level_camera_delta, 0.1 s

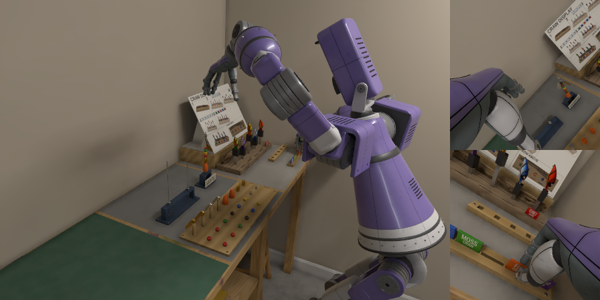R 429 675 1667, -16 99 -1, -87 -13 47, 2, tips 15 34 125, 16 59 126, 7 43 74, -10 40 66. L 1 248 1089, 0 100 0, 70 0 -71, 96, tips 15 12 123, 21 -106 124, 4 -106 125, -13 -107 122. Base. Camera 711, 1 38 92, 100 -3 0

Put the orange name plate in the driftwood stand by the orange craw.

R500499498500499500498t500505500i501493500m500500500r500499500 B500500500
